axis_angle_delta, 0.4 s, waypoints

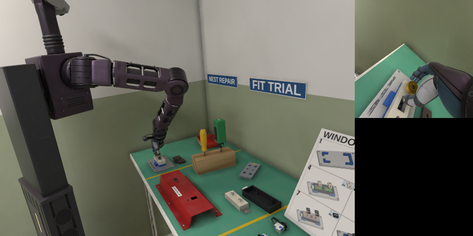R 391 -78 53, 1 0 -100, 46 89 0, 38, tips 13 14 105, 20 65 105, 5 65 106, -8 34 53, -18 34 48. Base. Camera -308 -937 549, 68 67 -28, 67 -73 -11

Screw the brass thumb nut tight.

position: 0.1 0.1 0.1; rotation: 0.00 0.00 1.00 53.7; gripper: 3.8; thumb: 0.0 0.0 0.0; index: 0.0 0.0 0.0; middle: 0.0 0.1 0.0; ring: 0.0 0.0 0.3; little: 0.0 0.0 0.1
base: 0.0 0.0 0.0
